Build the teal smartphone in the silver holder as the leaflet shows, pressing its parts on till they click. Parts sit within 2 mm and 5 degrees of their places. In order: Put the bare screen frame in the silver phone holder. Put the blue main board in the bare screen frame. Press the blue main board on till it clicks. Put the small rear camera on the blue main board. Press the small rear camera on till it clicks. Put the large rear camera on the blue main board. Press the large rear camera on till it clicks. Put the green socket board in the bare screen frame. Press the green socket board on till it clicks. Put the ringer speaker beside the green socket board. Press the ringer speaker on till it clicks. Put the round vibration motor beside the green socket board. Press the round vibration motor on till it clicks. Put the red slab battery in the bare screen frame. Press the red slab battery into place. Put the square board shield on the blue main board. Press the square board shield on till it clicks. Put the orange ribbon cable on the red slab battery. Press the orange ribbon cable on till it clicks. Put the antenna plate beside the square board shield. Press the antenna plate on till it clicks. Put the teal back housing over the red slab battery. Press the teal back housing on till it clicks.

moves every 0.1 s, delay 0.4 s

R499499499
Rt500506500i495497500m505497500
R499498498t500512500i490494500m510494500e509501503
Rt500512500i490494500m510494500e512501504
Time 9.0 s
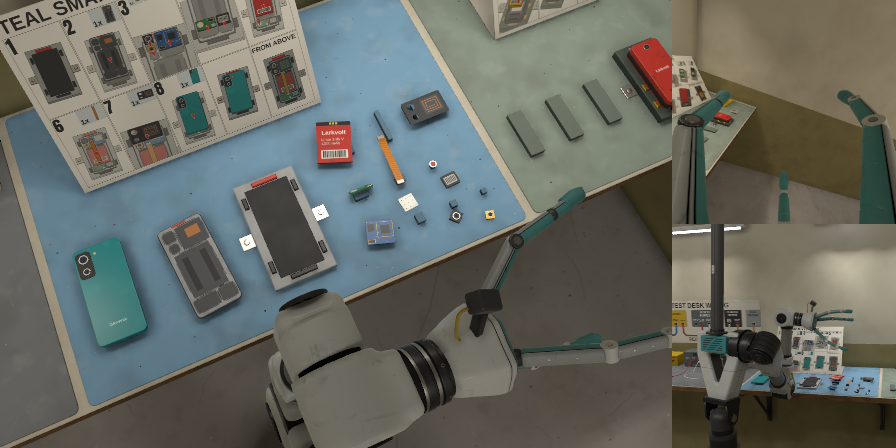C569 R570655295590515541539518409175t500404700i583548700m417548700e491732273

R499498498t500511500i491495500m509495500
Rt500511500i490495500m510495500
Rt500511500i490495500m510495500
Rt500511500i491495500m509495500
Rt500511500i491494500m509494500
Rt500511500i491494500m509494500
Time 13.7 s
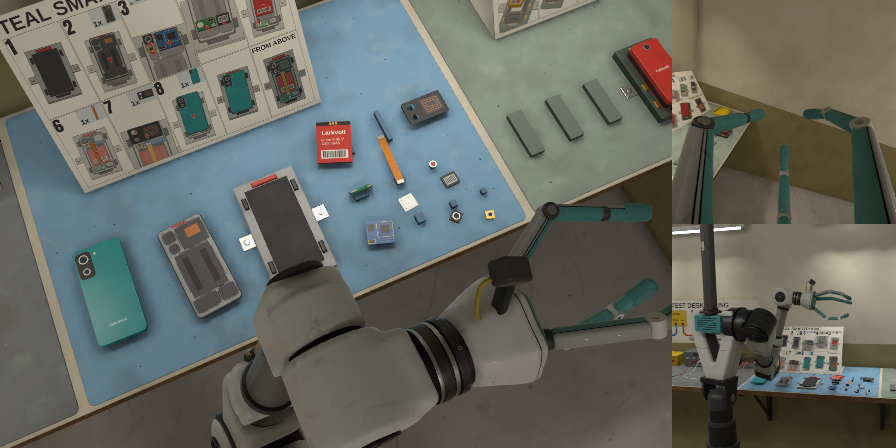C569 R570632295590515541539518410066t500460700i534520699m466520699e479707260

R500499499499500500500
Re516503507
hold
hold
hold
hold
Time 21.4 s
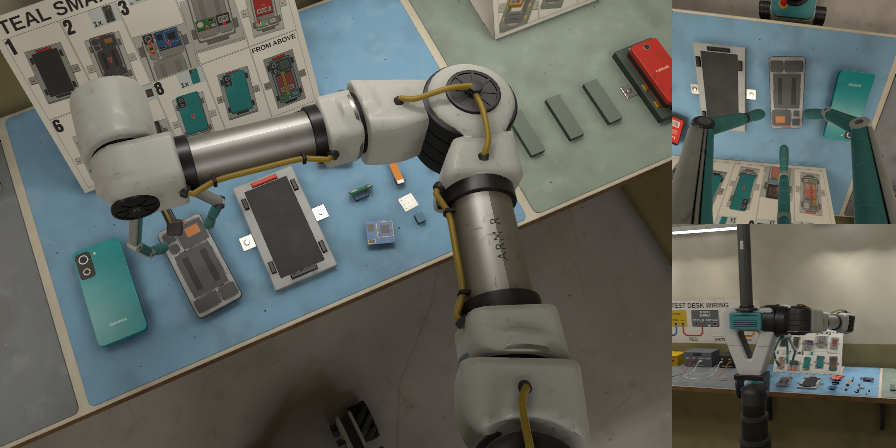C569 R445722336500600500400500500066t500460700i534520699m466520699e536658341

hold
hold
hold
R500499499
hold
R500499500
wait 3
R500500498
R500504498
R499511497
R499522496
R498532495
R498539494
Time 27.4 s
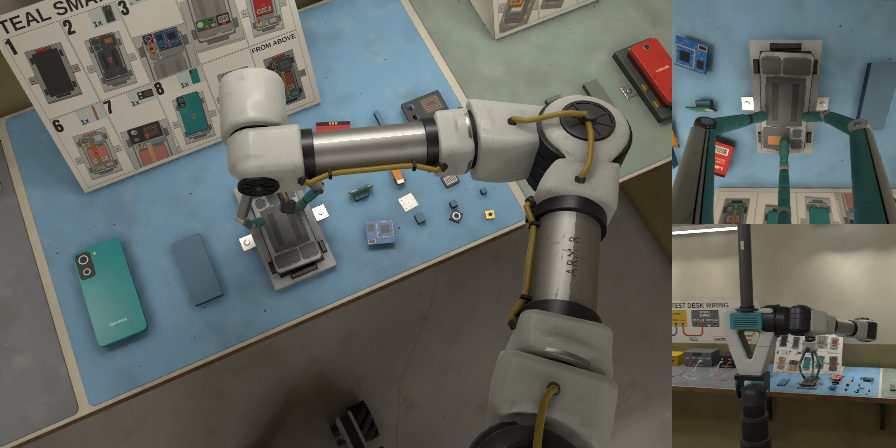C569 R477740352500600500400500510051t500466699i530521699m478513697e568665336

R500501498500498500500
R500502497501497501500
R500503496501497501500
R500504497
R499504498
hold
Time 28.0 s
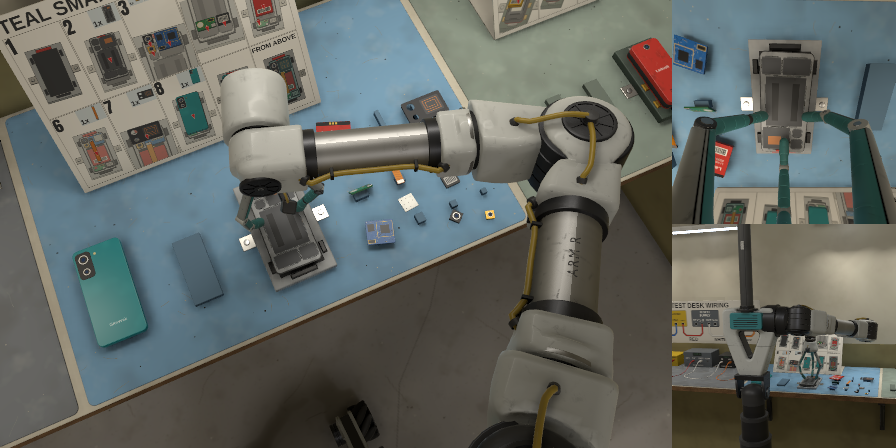C569 R477740351499600500400499509051t500466699i530521699m478513697e568665336

R499502499
Rt500504500i496494499m497502501
Rt500499501i501497500m492505502
R499502499t500495501i504499501m489506502
Ri505499500m491505501
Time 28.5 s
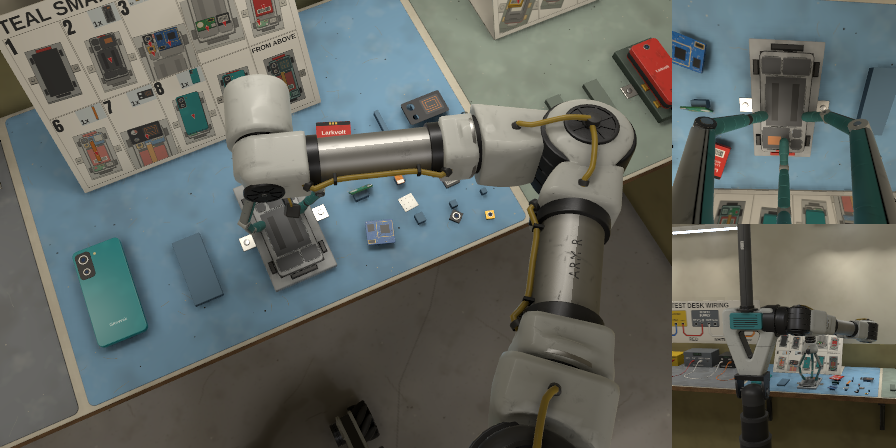C569 R477741351498600501400498506051t500466699i530520699m478513697e569666335

Rt500495500i505500500
Rt500495500
Rt500495501
Rt500495501i502501501
R501499498
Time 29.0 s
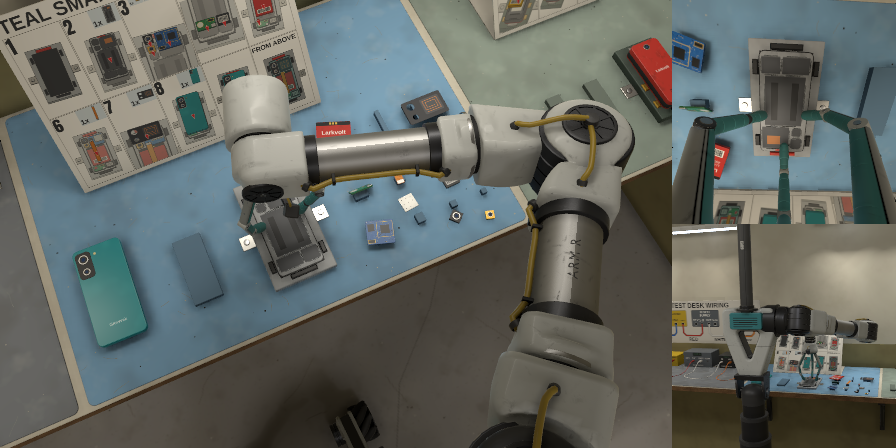C569 R477742351498600501400498506061t500464699i532519699m468519699e569666335

R501495498t500495501i501501501e503494500
R500487498
R499478499t500500501
R499476499t500503500i499500500
R500479499i498500499
R500486499t500502499
hold
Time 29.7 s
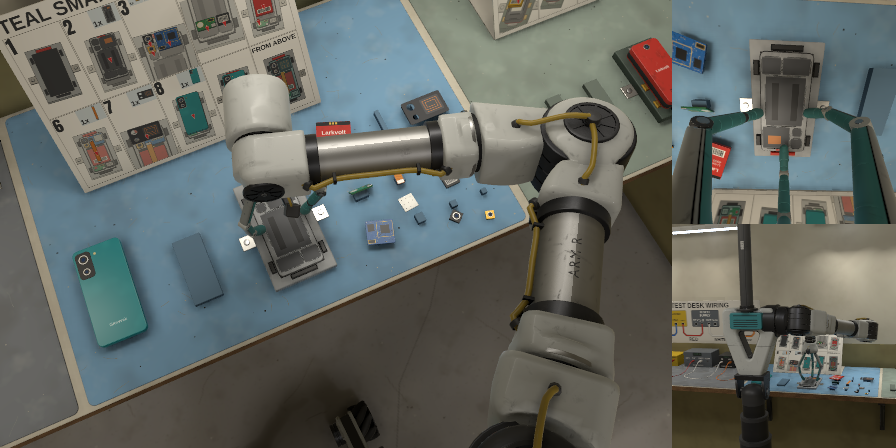C569 R477741351498600501400498506069t500457700i536520700m466520699e569665336

hold
hold
hold
hold
hold
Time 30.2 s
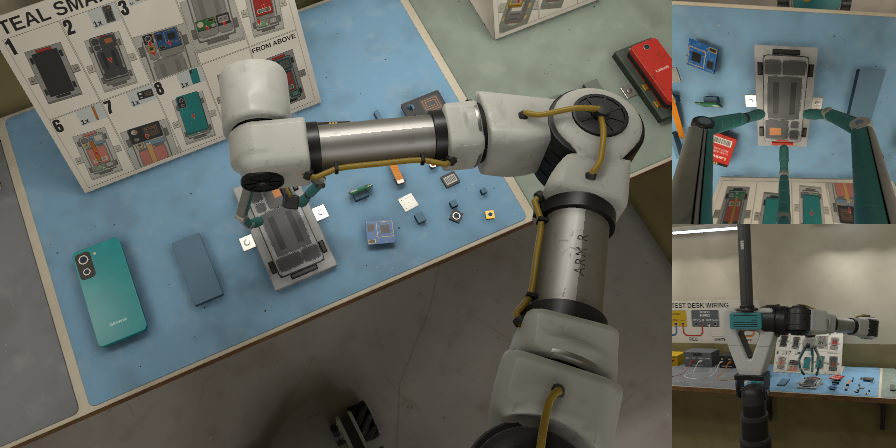C569 R477734351498600501400498506066t500460699i534520699m466520699e569662336

hold
Rt500497501i503501501m497502501
Rt500483503i515508503m485508503
Rt500464503i532518503m468518503
Rt500455500i541524500m459524500
Rt500462497i534520497m466520497
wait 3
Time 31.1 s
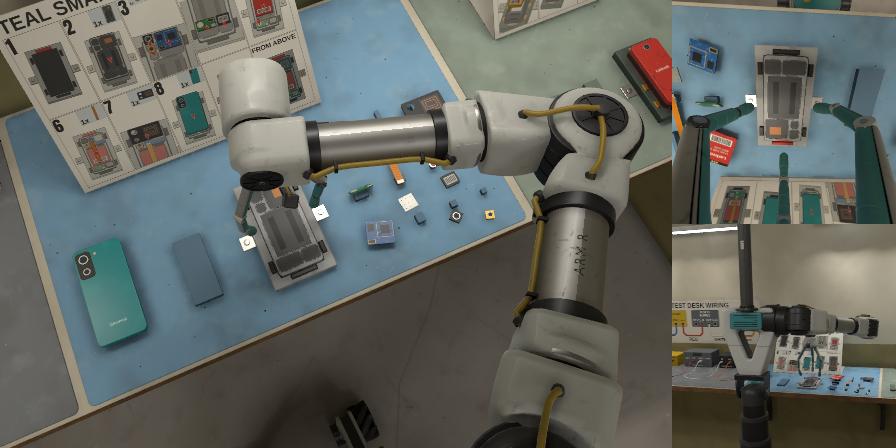C569 R477733351498600501400498506121t500433703i558533703m442533703e569662336

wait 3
R499497499
R500496499t500503500i497498500m502499500
R500494499t500508500i493496500m507496500
R500493498t500511500i490494500m510494500
R502493498t500511499i491495499m509495499
R504494497500501500500t500511499i491495499m509495499
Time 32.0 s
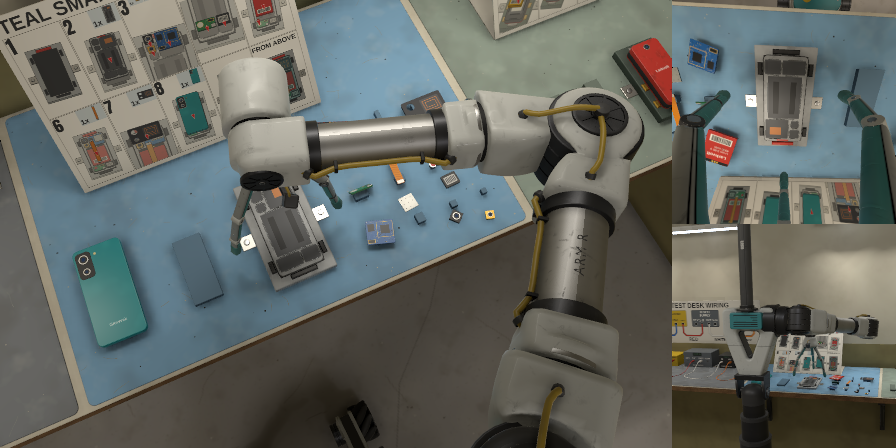C569 R477733351498600501400498506175t500404700i584548700m416548700e569662336

R507496497500502500500t500511500i490494500m509495500
R509498496t500513500i489494500m510494500
R511499495500503500500t500513500i489494500m511494500
R512499495500503500500t500512500i490494500m510494500
R514499495500504500500t500513500i489494500m510494500
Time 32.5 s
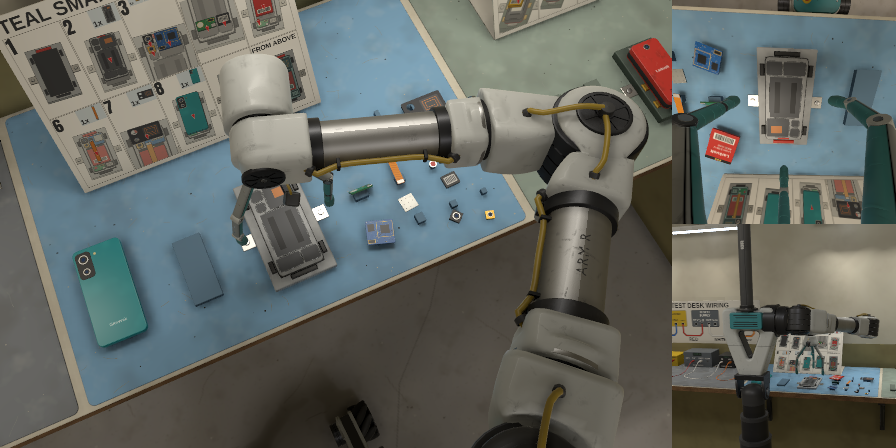C569 R478731351498600501400498507146t500421699i569540699m431540699e570661336

R515499495500504500500t500513500i489494500m510494500
R516499495500504499500t500512500i489494500m510494500
R516499495500504499500t500512500i490494500m510494500
R516499494500504499500t500512493i490494498m510494500
R517499494499504500500t500512483i490494488m510494493
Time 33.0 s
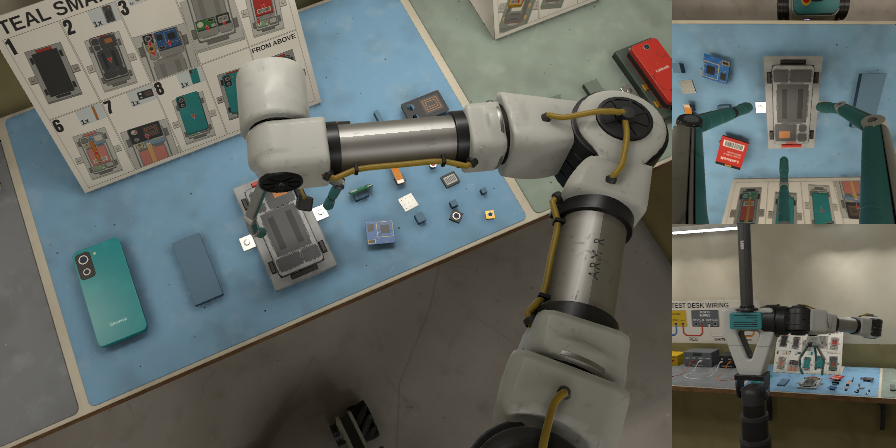C569 R483731349498600501401498511106t500442699i551530699m447531700e574660334

R517499494499504500500t500512472i490494479m510494483
R517499494500504500500t500505486i491494472m510494474
R517499494500505500500t500504487i497498487m504498487
R517499494500505500500t500502494i498499490m503499487
R517499495500505499500t500504497i498499501m502499501
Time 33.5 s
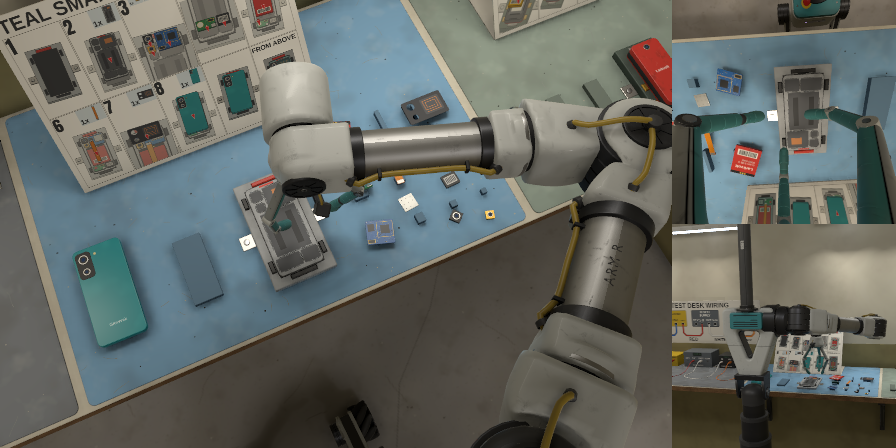C569 R490731348498600501401498517065t500463687i533520692m464520695e581660332

R516499495500504499500t500508496i490494495m511494496
R516498495500504499500t500501499i499499499m501499499
R517498494500504500500t500504497i495497497m506497495
R517499494500504500500t500495500i506503499m495503495
R517499494500504500500
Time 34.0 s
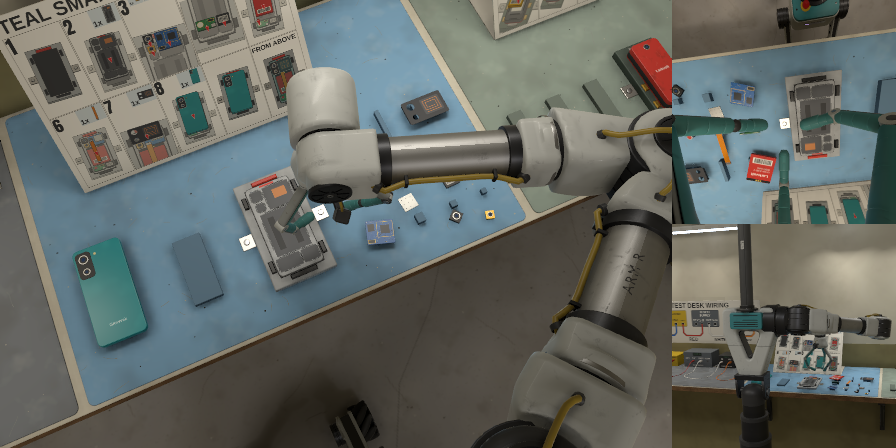C569 R497731346499600501403499523047t500471670i526515671m473516674e588659328

R517499495500504500500
R516499495499505500500
R517499494499505499500
R516499494500505499500
R517499494500504499500
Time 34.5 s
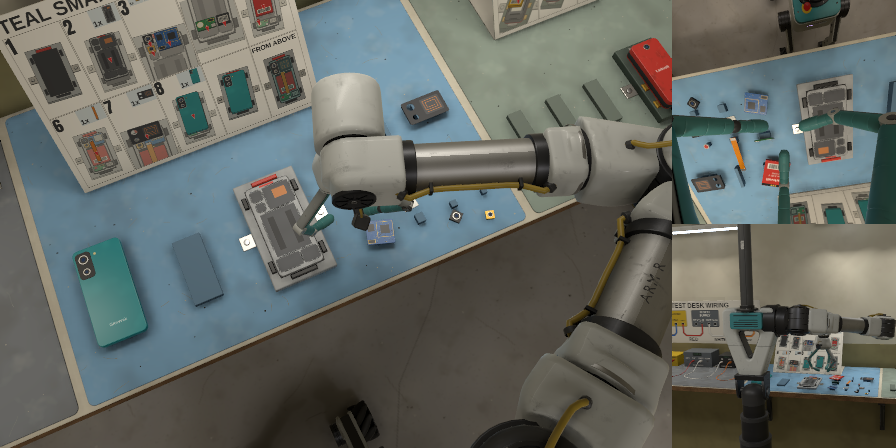C569 R504731344499600501404499529046t500470667i526514668m475515668e594658324

R517499494500504500500
R517499494500504500500
R516501495500504500500
R514504495500504500500
R512508496
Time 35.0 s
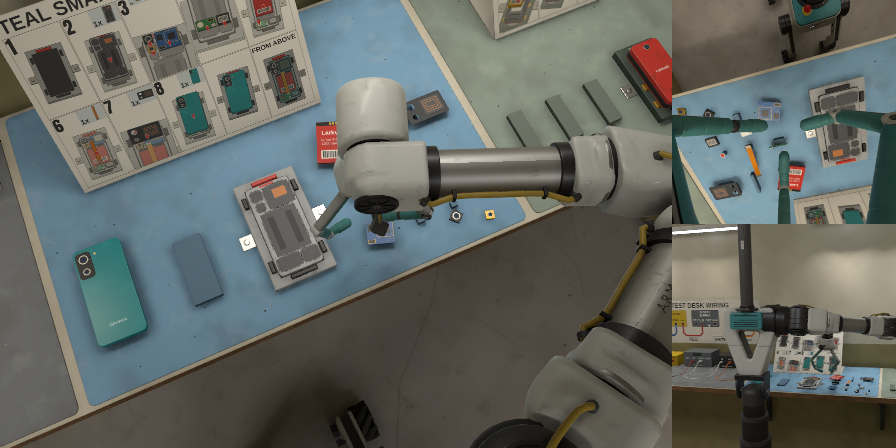C569 R512731343499600500406499535048t500470667i527515668m474515668e600657320

R508511496500502500500
R504512498
R502511499
R500511499
R499509499
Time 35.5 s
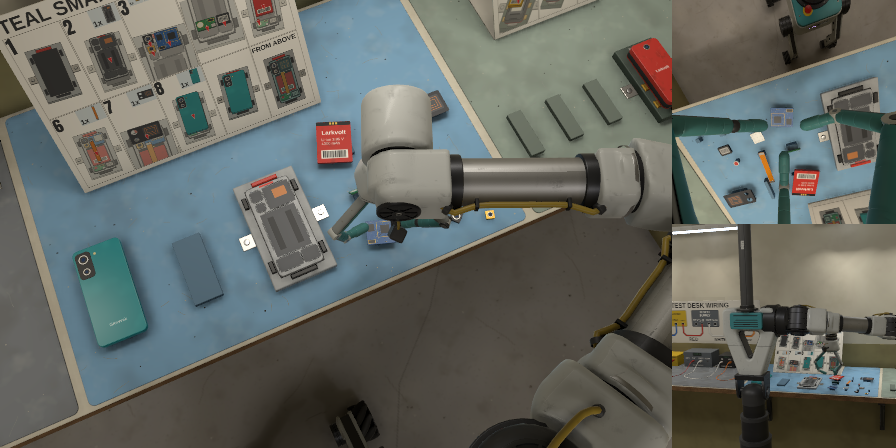C569 R518733341499600500408499540048t500470667i527515668m474515668e606655315

R499508499
R499507498
R500506498
R500505498
R500504499
